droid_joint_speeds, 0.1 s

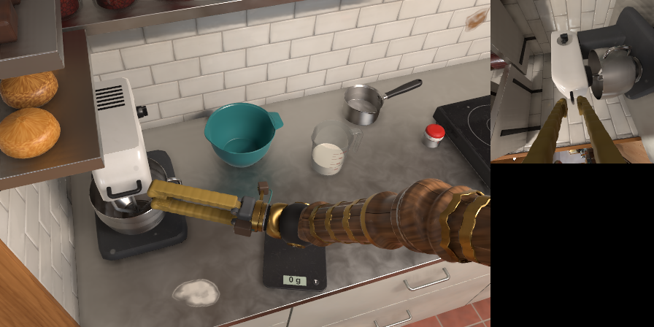R joints -21 10 136 136 64 -67, 665 459 289, 51 86 0, 0 0 -100, 27. Camera 91 438 1098, 59 -18 -79, -29 -96 1

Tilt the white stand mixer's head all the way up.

[-0.11, 0.08, -0.12, 0.10, -0.07, -0.02, 0.81]
